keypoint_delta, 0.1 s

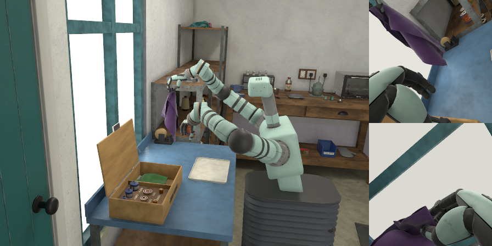R -60 322 1689, -35 93 15, -92 -37 15, 0, tips 13 37 102, 18 47 104, 4 47 104. L 28 497 1465, -9 98 16, 49 18 -85, 43, tips 13 -12 104, 18 -67 105, 4 -67 105. Base. Camera 758, 1 28 96, 100 -3 0

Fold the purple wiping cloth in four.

R500500500t502513494i499490496m500496498 L500500500502501496498499504t499500500i500500500m500500500 B500500500
